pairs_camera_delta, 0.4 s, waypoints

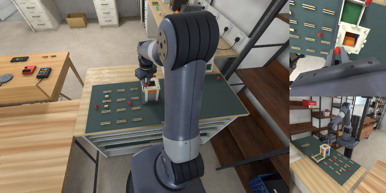R 7 -76 741, 0 60 80, 81 -47 35, 20. Base. Camera 747, 0 -60 -80

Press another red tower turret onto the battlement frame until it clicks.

position x=+1 y=+2 z=+1 rotation rx=+0.0 ry=-0.1 rz=+0.0 grip=-20 | base forward=+0 left=+0 turn_left=+0.0
